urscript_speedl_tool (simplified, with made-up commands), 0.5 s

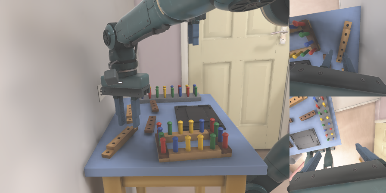R 185 42 839, 0 100 0, 7 0 100, 110. L -55 211 495, 0 100 0, -91 0 42, 31. Base. Camera 1001, -2 29 96, 100 7 0

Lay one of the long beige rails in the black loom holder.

right: speedl(in_tool([0.000, 0.000, 0.000, 0.00, 0.00, 0.00]), a=5)
right: rq_move(0)
left: speedl(in_tool([0.006, 0.009, 0.007, 0.00, 0.00, -0.05]), a=5)
left: rq_move(183)
set_base([0.000, 0.000, 0.000])
